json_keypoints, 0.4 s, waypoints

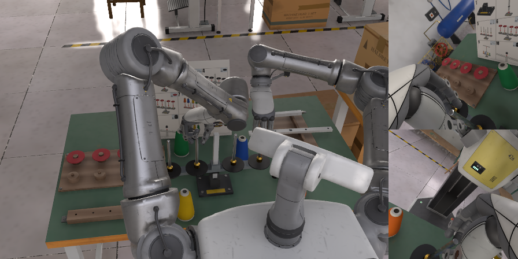R 559 -117 224, -1 0 -100, -99 14 1, 17, tips 16 34 134, 26 67 135, 7 67 135, -11 43 71. L 555 95 226, 0 1 -100, -45 -89 -1, 17, tips 16 -34 134, 26 -67 135, 7 -67 135, -11 -43 71. Base. Camera -358 210 1028, 76 -9 -64, -12 -99 -1
{"right": {"points": [559.7, -117.3, 344.2, 577.1, -119.5, 224.1, 540.7, -114.2, 224.3], "thumb": [15.9, 34.1, 134.0], "index": [25.7, 67.1, 135.4], "middle": [7.2, 67.2, 135.0], "ring": [-10.5, 43.0, 71.5]}, "left": {"points": [554.5, 94.4, 345.5, 546.6, 78.6, 225.4, 563.3, 112.0, 225.7], "thumb": [15.8, -33.8, 134.5], "index": [25.7, -67.1, 135.3], "middle": [6.9, -67.5, 135.4], "ring": [-10.6, -43.2, 71.2]}, "base": [0.0, 0.0, 0.000]}

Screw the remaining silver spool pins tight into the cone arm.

{"right": {"points": [556.3, -114.7, 344.7, 571.5, -118.7, 224.7, 541.0, -113.4, 224.7], "thumb": [16.9, 38.1, 134.0], "index": [25.7, 62.1, 135.4], "middle": [7.2, 63.2, 135.0], "ring": [-10.5, 43.0, 71.6]}, "left": {"points": [555.1, 94.1, 346.5, 547.4, 81.8, 226.5, 561.4, 108.0, 226.6], "thumb": [16.8, -38.8, 134.5], "index": [25.7, -62.1, 135.3], "middle": [6.9, -62.5, 135.4], "ring": [-10.6, -43.1, 71.8]}, "base": [0.0, 0.1, 0.000]}
